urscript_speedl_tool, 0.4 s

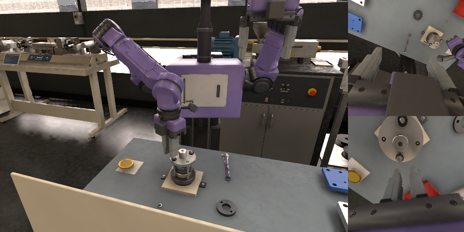R -20 400 607, 0 100 0, 69 0 -73, 19. L 218 92 560, 0 100 0, -100 0 7, 94. Base. Camera 557, -1 41 91, 100 2 0

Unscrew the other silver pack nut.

speedl(in_tool([0.032, -0.023, 0.001, 0.00, -0.01, 0.81]), a=5) # right
rq_move(203) # right
speedl(in_tool([0.000, 0.000, 0.000, 0.00, 0.00, 0.00]), a=5) # left
rq_move(0) # left
set_base([0.000, 0.000, 0.000])
